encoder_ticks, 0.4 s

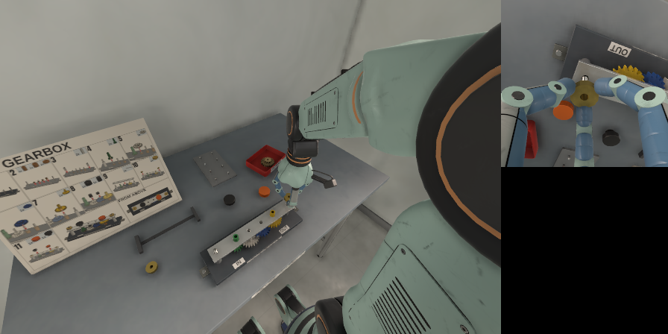R joints 30 -11 128 7 53 -113, 257 -144 108, 1 0 -100, 19 98 0, 23, tips 0 -19 146, 17 10 146, -17 10 147. Torso joints 165. Base. Camera 46 161 569, 58 -43 -69, -60 -80 0
2388,1918,3509,2128,2654,766,23,0,-19,146,17,10,146,-17,10,147,165,0,0,2048

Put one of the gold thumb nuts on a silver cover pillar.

2387,1922,3517,2129,2642,766,8,0,-6,140,2,1,138,-1,0,138,165,0,0,2048
